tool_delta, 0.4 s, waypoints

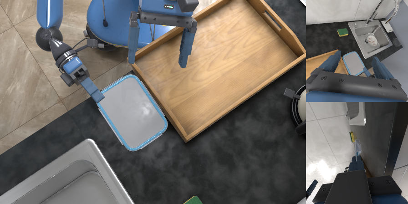R -171 859 269, 64 21 -74, -14 98 16, 3. L 0 577 263, -15 71 -69, -98 -21 0, 94. Camera 919, -2 96 28, 100 2 0

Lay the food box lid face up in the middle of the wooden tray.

R496412483500499500497 L500500500
